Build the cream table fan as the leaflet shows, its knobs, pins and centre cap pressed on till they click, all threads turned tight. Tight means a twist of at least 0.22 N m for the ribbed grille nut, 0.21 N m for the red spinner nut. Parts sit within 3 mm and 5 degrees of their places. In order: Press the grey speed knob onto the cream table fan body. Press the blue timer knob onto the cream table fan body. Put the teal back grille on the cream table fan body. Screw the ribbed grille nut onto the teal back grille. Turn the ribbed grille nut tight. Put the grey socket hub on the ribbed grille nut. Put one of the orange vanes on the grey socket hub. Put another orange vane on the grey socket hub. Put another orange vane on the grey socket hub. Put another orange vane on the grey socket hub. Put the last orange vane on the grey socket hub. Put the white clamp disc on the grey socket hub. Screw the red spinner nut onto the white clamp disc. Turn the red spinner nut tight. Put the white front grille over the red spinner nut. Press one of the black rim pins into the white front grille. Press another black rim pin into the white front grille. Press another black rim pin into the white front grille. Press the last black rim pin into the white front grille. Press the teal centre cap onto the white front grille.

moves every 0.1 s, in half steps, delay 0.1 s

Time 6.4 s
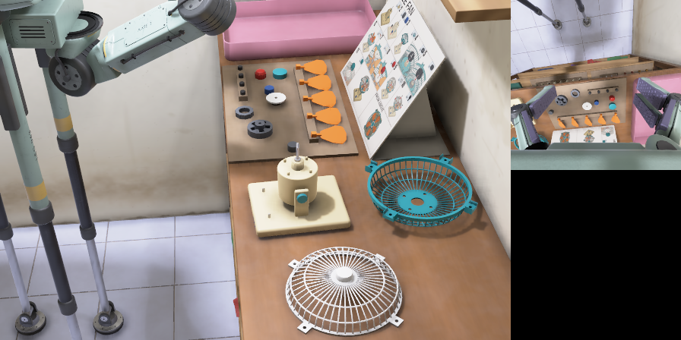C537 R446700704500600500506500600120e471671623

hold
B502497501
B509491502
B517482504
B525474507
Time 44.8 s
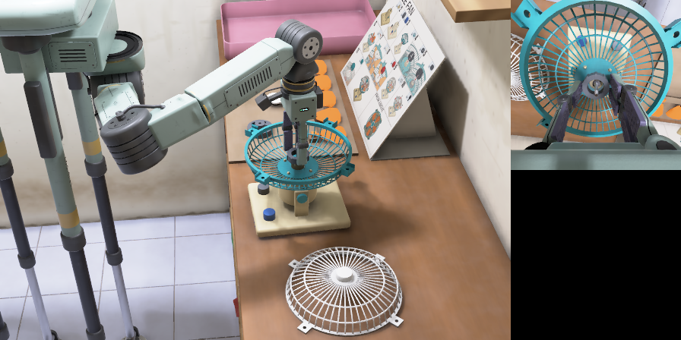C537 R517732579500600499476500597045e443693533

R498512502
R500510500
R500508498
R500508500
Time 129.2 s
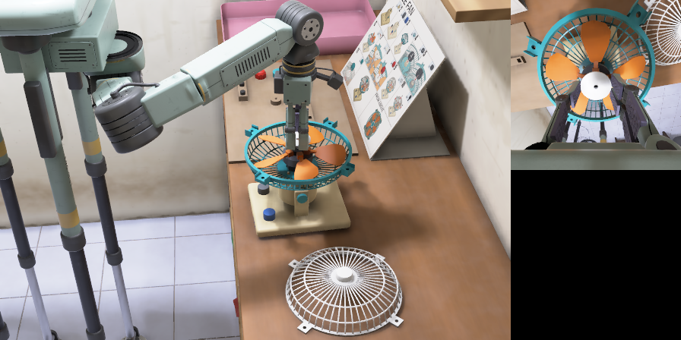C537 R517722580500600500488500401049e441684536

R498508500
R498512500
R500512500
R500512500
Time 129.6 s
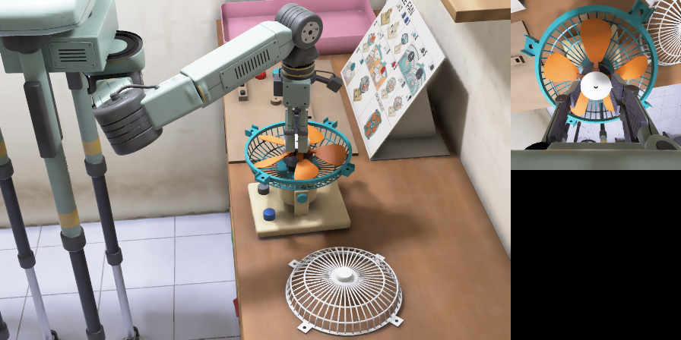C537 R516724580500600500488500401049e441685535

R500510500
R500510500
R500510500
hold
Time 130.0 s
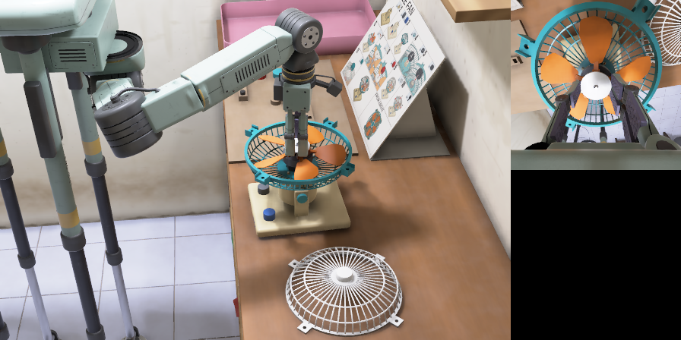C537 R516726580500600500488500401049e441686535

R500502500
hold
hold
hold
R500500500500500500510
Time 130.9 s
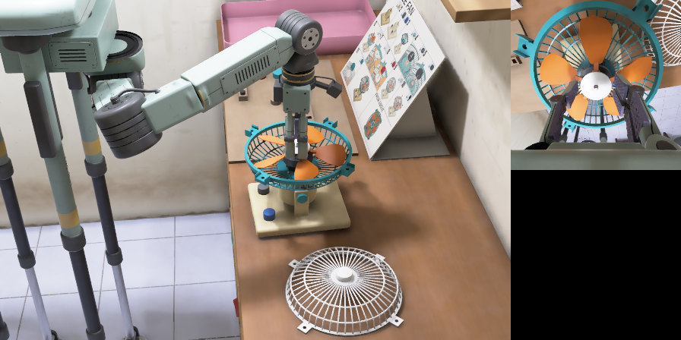C537 R516727580500600500488500401059e441686535

hold
R500482506
R498464518500498500483
R494460544500494500500
R490472572500490500500
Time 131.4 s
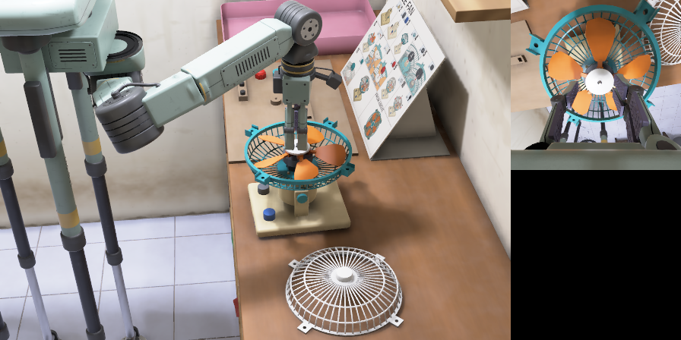C537 R516721584500600500489500401053e443682536

R486486600500486500500
R482502614500484500500
R482512622500484500500
R482518624500484500500
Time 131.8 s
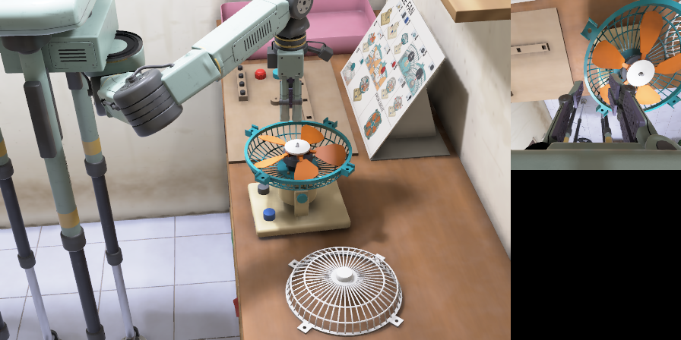C537 R512720608500600499501499400042e453677543

R482524620502484500500e576500542
R482528620502484500500e592522546
R484530618502484500500e588514554
R484532618502484500500e592518566
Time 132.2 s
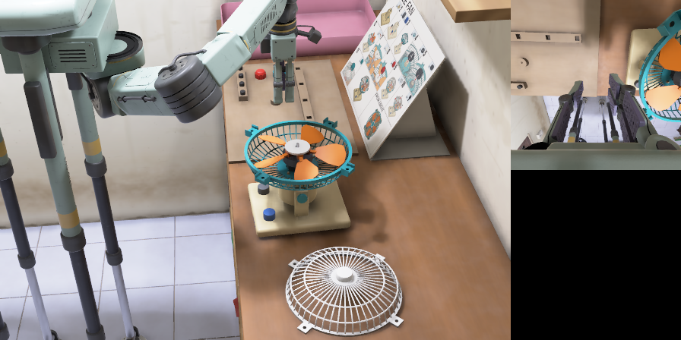C537 R509726634500600499513499401042e471678553

R482532620502484500500e594526576
R482534618502486500500e582516584
R484536616502486500500e568502590
R484536616502484500500e566510598
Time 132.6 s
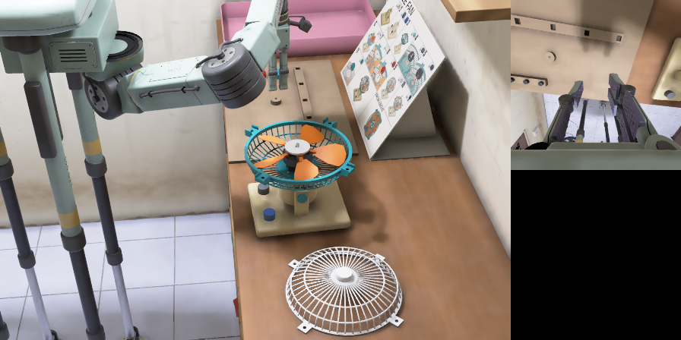C537 R505733660500600499524500403042e490680572

R484538616502484500500e570536604
R484540618502484500500e562540610
R484540614502486500500e544524610
R482542616502486498500e534518614
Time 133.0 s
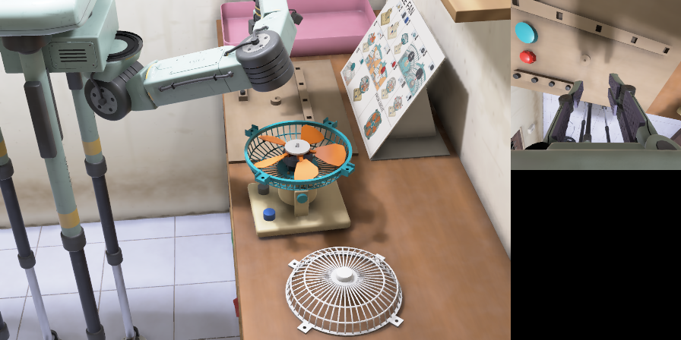C537 R501742686499600499536500407042e503686596

R484542616502486498500
R486542612502484500500
R486542606502486500500
R488542600502488498500
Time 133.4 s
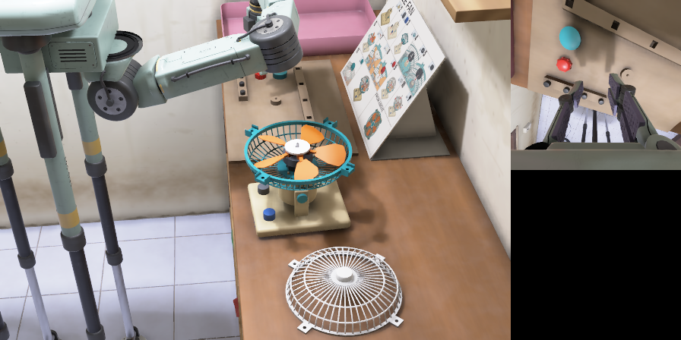C537 R497751710499600499546500411042e507691621

R492534578502490498500
R496522550502492500500
R500512524
hold
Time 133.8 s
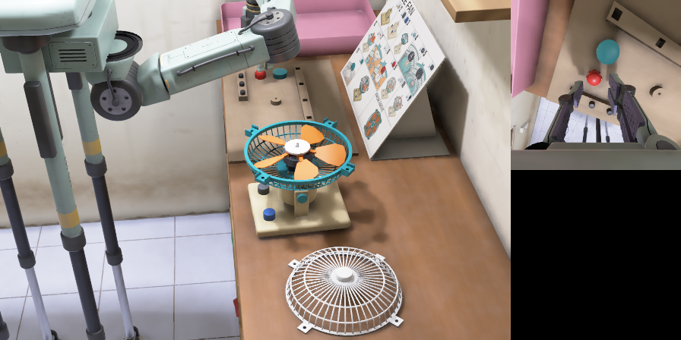C537 R496756723499600499551500414042e506694633

hold
hold
hold
hold
R502514500
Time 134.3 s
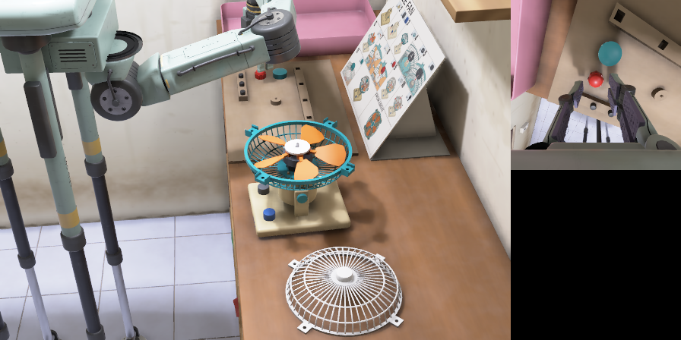C537 R496756723500600500551500414042e506694633

R502526502
R500532502
R500528502
R500522500
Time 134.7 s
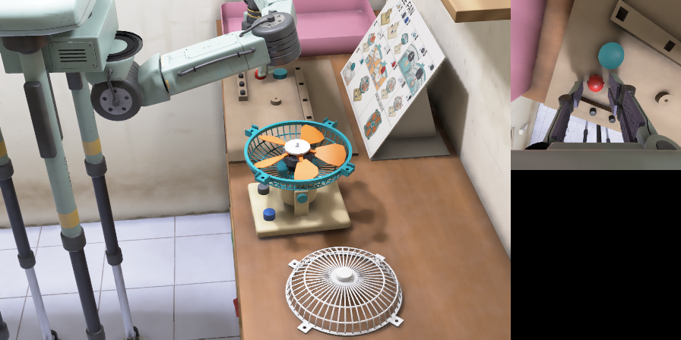C537 R496762723500600500551500414042e507697633

R500512500
R500506500
hold
hold
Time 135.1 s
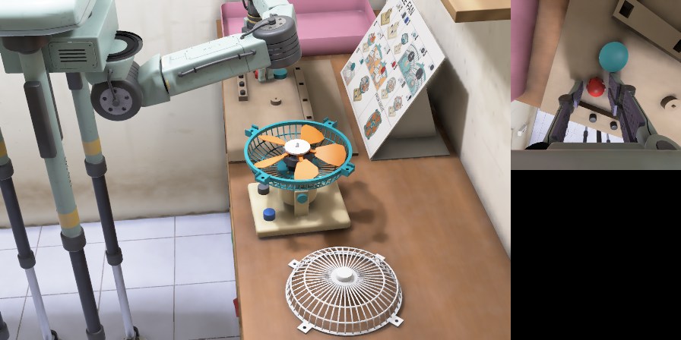C537 R496764723500600500551500414042e507698633

R500498500500500500460
R500498500500500500460
R500500500500500500460
hold
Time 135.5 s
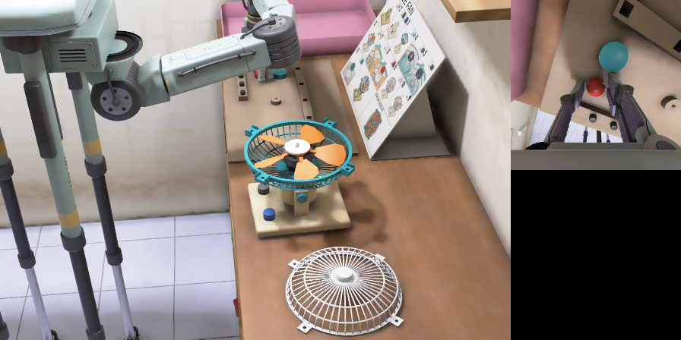C537 R496764723500600500551500414031e507698633

hold
hold
hold
hold
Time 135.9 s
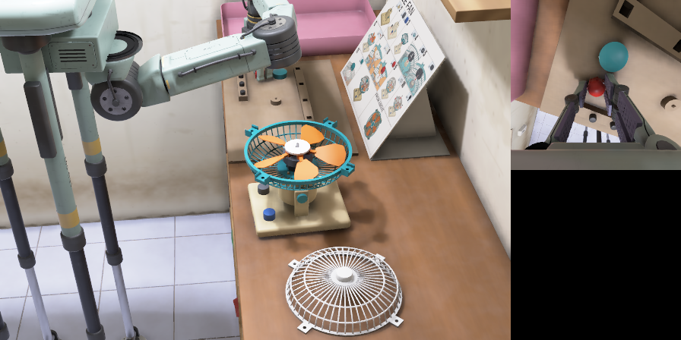C537 R496764723500600500551500414029e507698633

hold
hold
R502478494500496500500
R502454482500490500500
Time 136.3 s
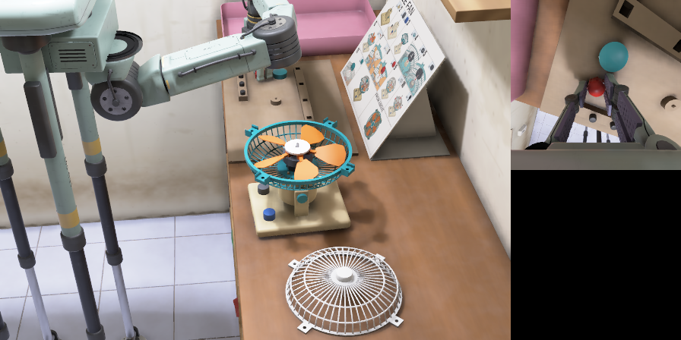C537 R496764723500600500551500414028e507697633

R506432456500476500500
R510426428500460500500
R516430408500448500500e500482410
R516436398498442500500e498492402
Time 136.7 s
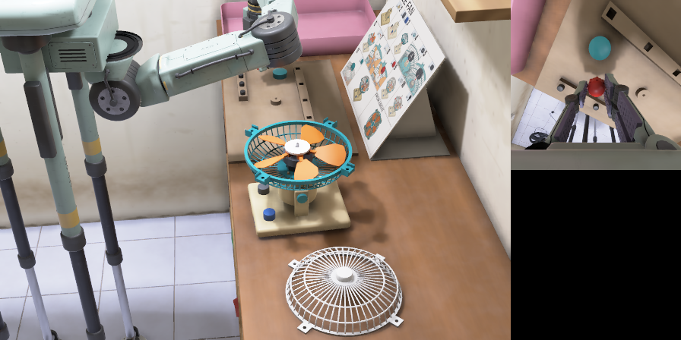C537 R498749711500600501569500428028e507691618

R516442390498438500500
R516446386498436502500
R516452384498434502500
R518456386498434500500e466488394
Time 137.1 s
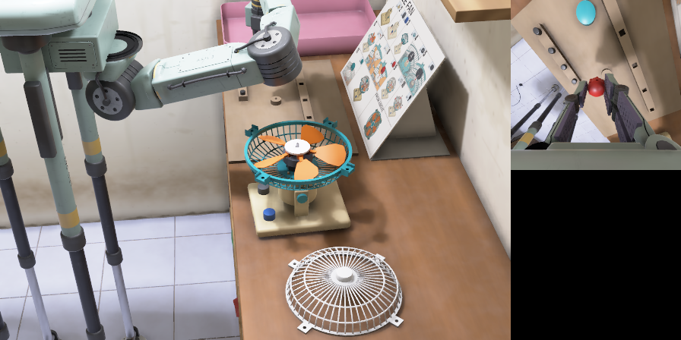C537 R501737687500600501595500467028e504691594

R518460384498434500500e458488396
R518460380498432500500e446482394
R518464382498434502500e434472398
R516466382498434502500e432484406
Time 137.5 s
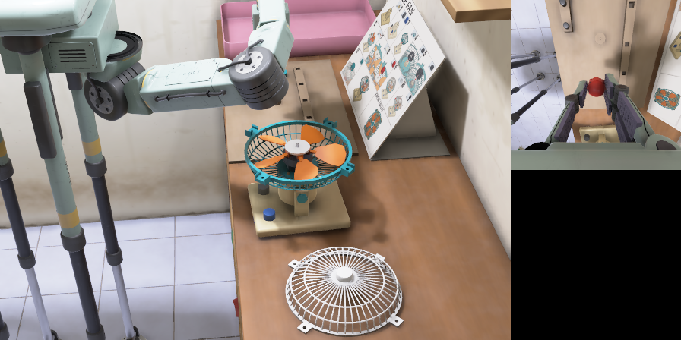C537 R505728661501600501599499517028e492687571

R516468380498430500500e428494410
R518470378498430500500e420490416
R520472378498430500500e412484422
R518476380498432500500e414488434
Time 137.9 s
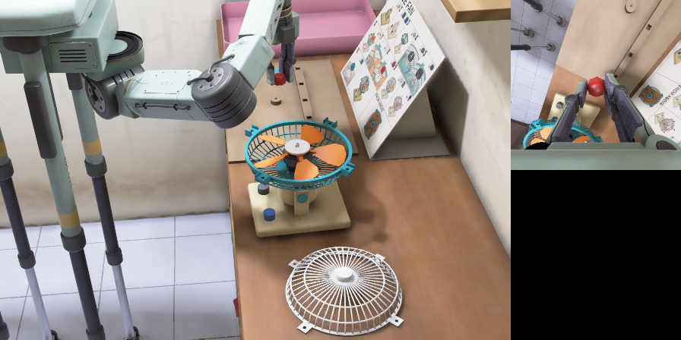C537 R509721635500600501577499564028e474685552

R518478378498430500500e416492442
R518482376498430500500e418496450
R520488378500430500500e416488460
R520494378498430500500e420486468
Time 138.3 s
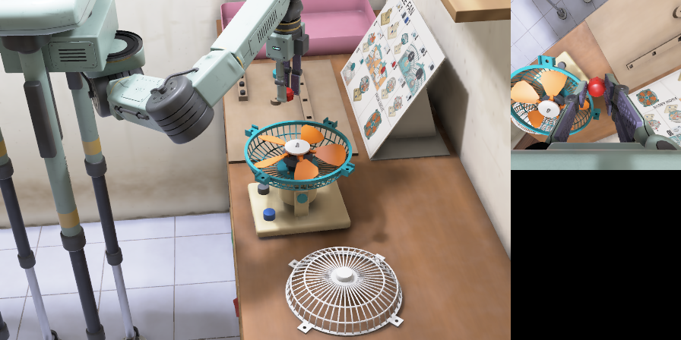C537 R512716608500600501534499594028e455684541

R518502384498434500500e434494476
R516512394498440500500e452516476
R512520420498454500500e474530480
R508522452498472500500e488528486
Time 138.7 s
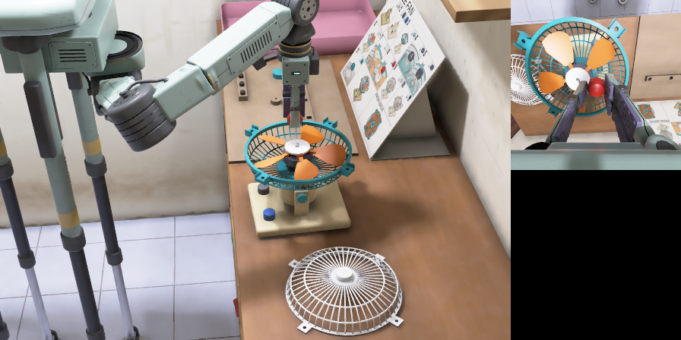C537 R516717584500600501488499599028e445687535

R504516480498486498500e490510494
Re490492500
R500502500500498500500
hold
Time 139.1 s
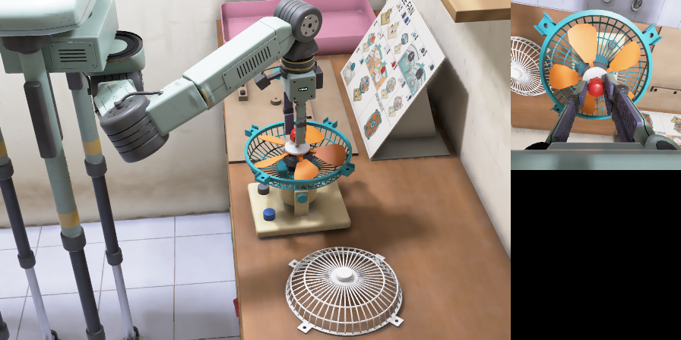C537 R516720580500600500479500598028e443687535

hold
hold
R500504498
R500510498
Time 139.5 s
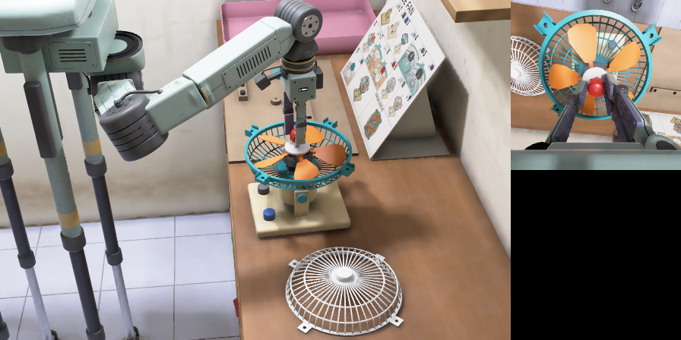C537 R516721580500600500479500598028e443687535

R498512498
R498512500
R500510500
R502508500
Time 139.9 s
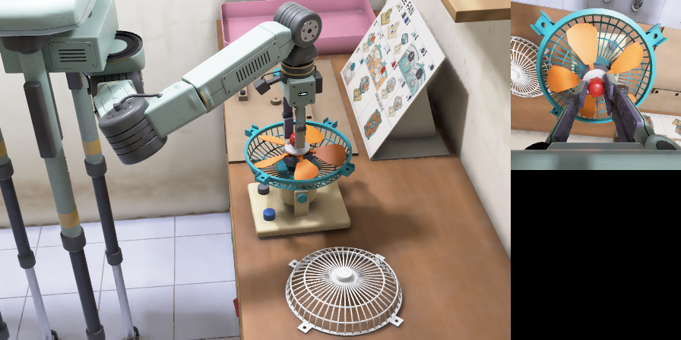C537 R516723579500600500479500598028e443689534

R500506500
R500504500
R500502500
hold
hold
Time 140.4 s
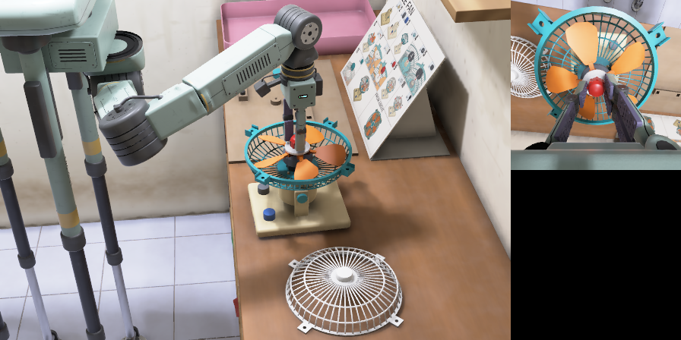C537 R516724579500600500479500598028e443689534

R500502500500548500500
R500502500500594500500e482458510
R500502500500610500500
R498502500500610500500
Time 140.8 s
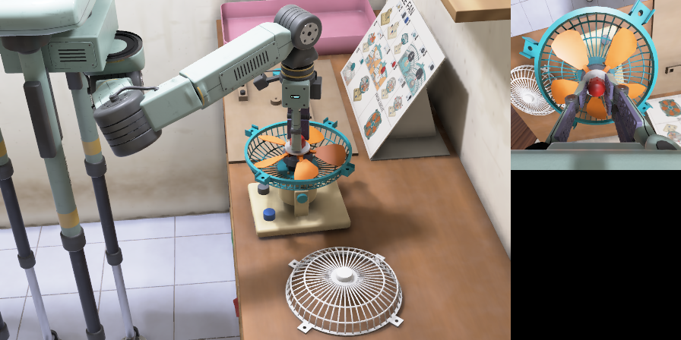C537 R516724579500600500533500594028e439682536

R500502502500612500500e484464512
R500502502500610500500e492482506
R500502502500610500500e502506498
R500502500500610500500e502506498
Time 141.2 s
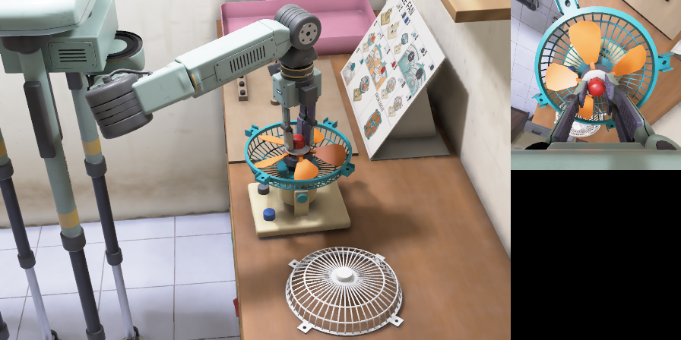C537 R516724580500600500592500538028e438678537

R500502500500612500500e500500500
R500502500500612500500e502504498
R500502500500610500500e500500500
R500500500500612500500e502502500
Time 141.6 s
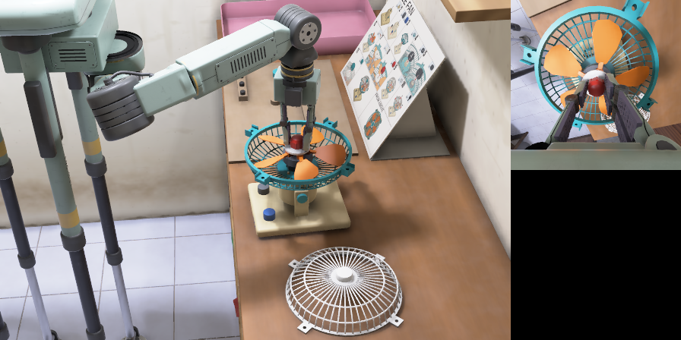C537 R516724580500600500590500456028e438678537

R500500500500610500500e500496502
R500500500500612500500e500500500
R500500500500612500500e502502500
R500500500500612500500e500500500
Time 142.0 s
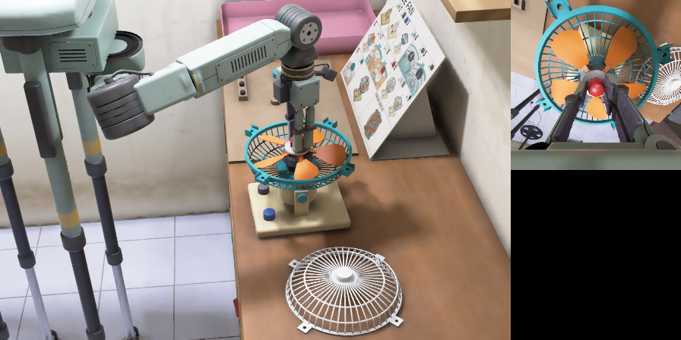C537 R517724580500600500528500404028e438678537

R500500500500612500500e502504498
R500500500500612500500e498494502
R500500500500614500500e500500500
R500500500500612500500e500500500
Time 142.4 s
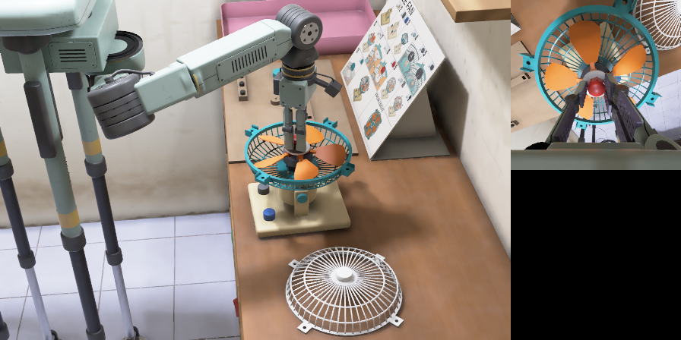C537 R517724580500600500447500415028e438678537

R500500500502612500500e500502500
R500500500500612500500e500504498
R500500500500610500500e498498500
R498500500500610500500e498502498
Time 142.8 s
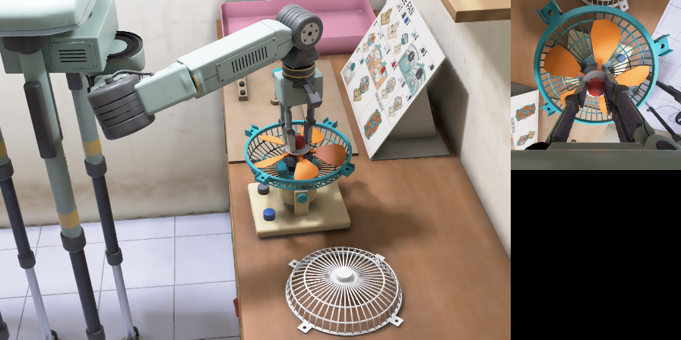C537 R517724580500600500402500482028e438678537

R498500500500612500500e498498500
R498500500502604500500e500506498
R500500500500566500500
R500500500500522500500
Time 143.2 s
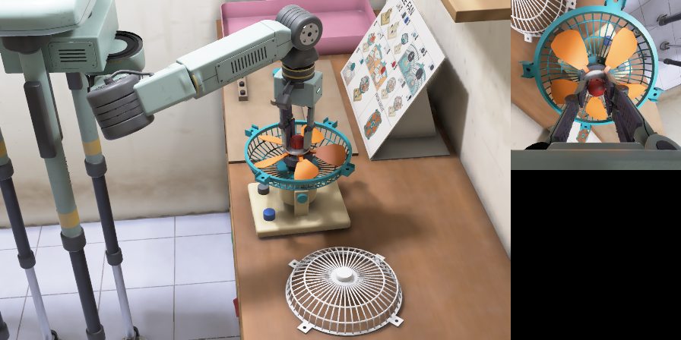C537 R517724579500600500413500550028e438678537

hold
hold
R500500500500500500510
hold
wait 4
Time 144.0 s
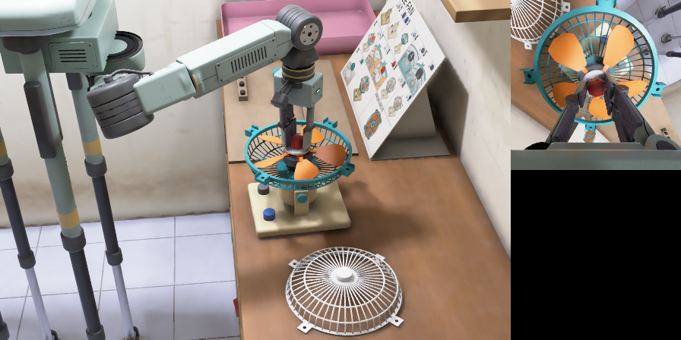C537 R517724579500600500414500551031e438678537

hold
hold
R500500500500474500500e506518492
R500500502500428500500
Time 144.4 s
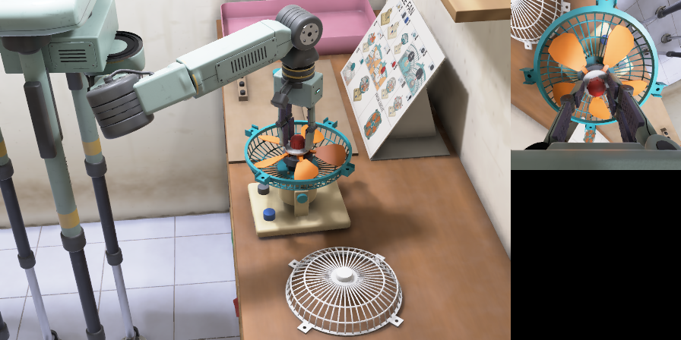C537 R516724579500600500410500544039e438679537

R502500502500398500500
R502500502500388500500e518534492
R500500502500388500500e508516496
R500500500500386500500e502508498
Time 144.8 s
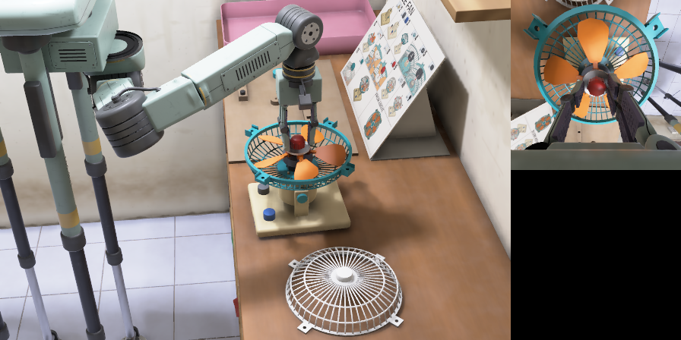C537 R517724580500600500406500466039e442686535

R500500500500388500500e500502500
R500500502500388500500e498494502
R498500502500384500500e500500500
R498500500500384500500e498502498
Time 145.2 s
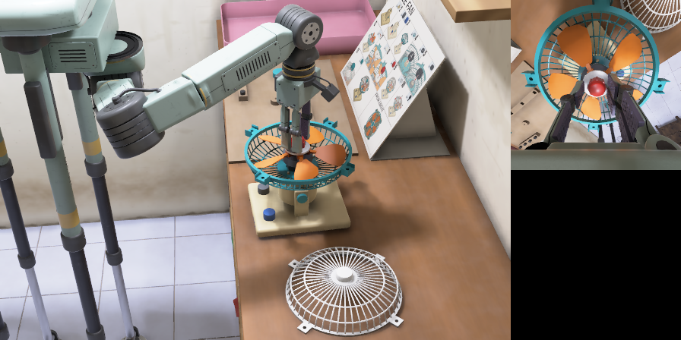C537 R516724580500600500464500407039e442686535

R500500500500388500500e500504498
R498500500500386500500e496496500
R498500502500386500500e498500500
R498500500500386500500e500496502
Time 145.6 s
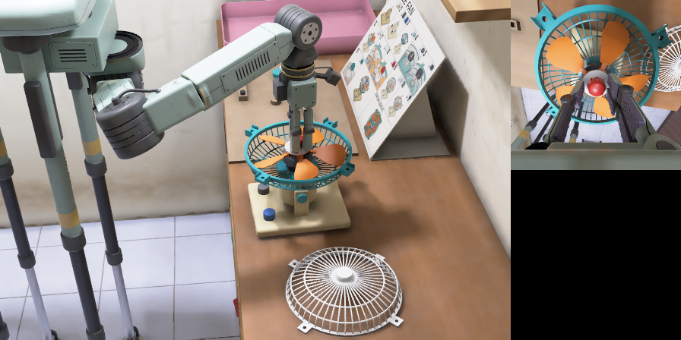C537 R516724580500600500548500412039e442686535

R500500500500388500500e500504498
R500500498500388500500e498502498
R500500498500388500500e496498500
R498500500500386500500e498500500
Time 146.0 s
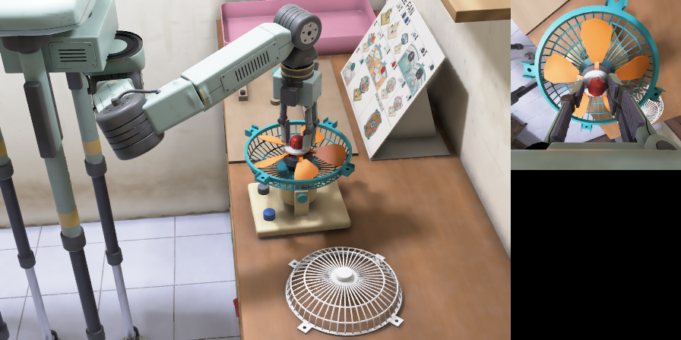C537 R516724580500600500597500477039e441686535

R498500500500386500500e496496500
R500500498500388500500e500504498
R500500498500384500500e500500500
R502500498500384500500e502504500
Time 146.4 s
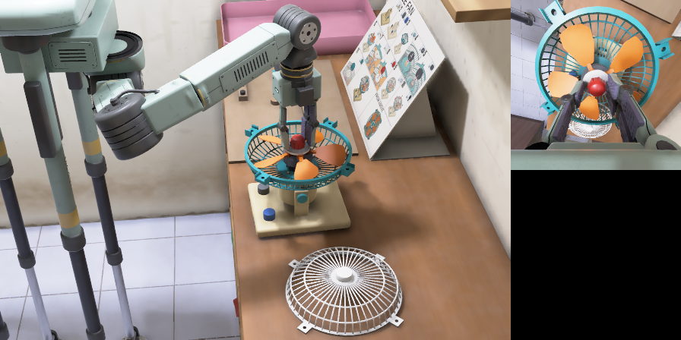C537 R516724580500600500581500559039e441686534

R500500498500412500461e500500500
R500500500500456500500
hold
hold
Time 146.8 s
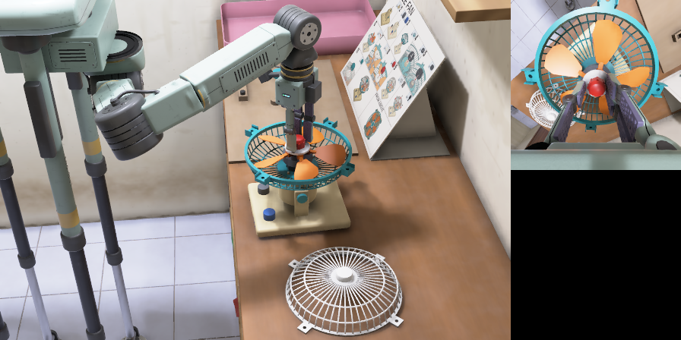C537 R516724580500600500551500586029e441687534

hold
hold
hold
hold
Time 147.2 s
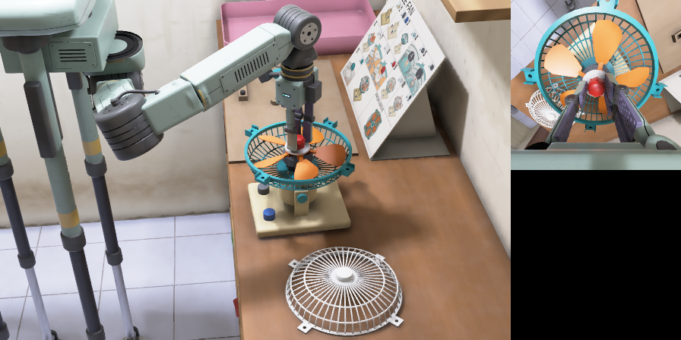C537 R516724580500600500551500586029e441687534

R500500500500526500500
R500500500500572500500
R500500500500604500500e480452514
R500500500500614500500e482458514
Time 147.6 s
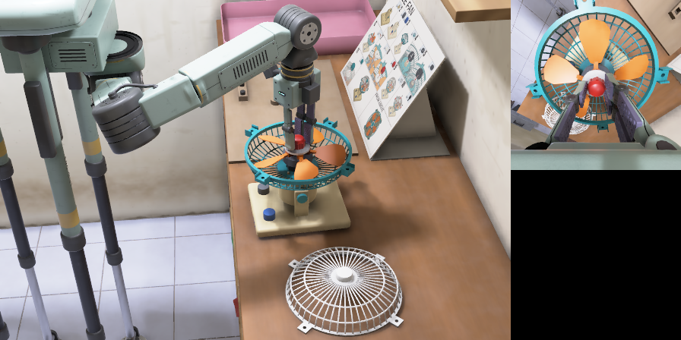C537 R516724580500600500584500554028e439681536

R500500500500614500500e492482506
R500500500500614500500e500500500
R500500500500614500500e498494502
R500500500500616500500e500500500
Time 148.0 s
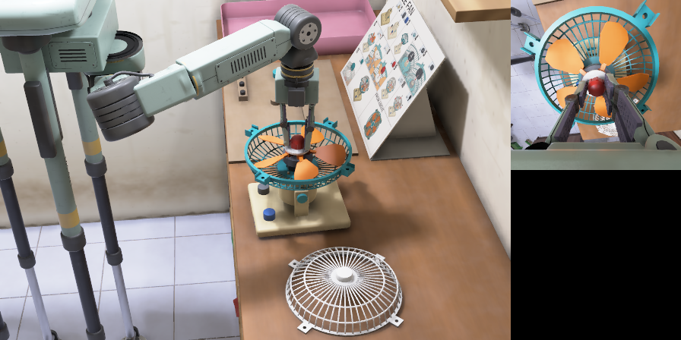C537 R516724580500600500596500472028e438678537

R500500500500618500500e500496502
R500500500500616500500e500498502
R500500500500616500500e504506498
R500500500500614500500e502500500
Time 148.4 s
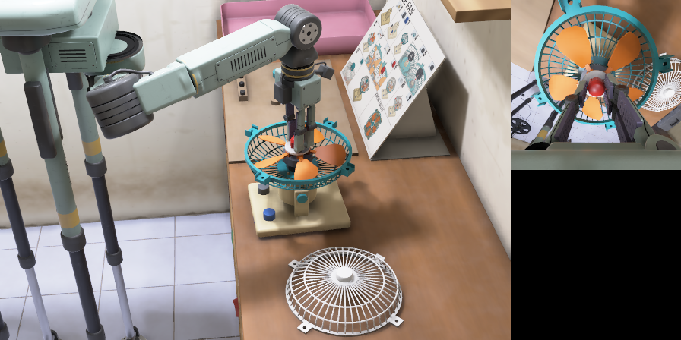C537 R516724580500600500539500408028e438678537

R500500500500614500500e500500500
R500500500500614500500e500500500
R500500500500614500500e498498500
R500500500500616500500e500500500
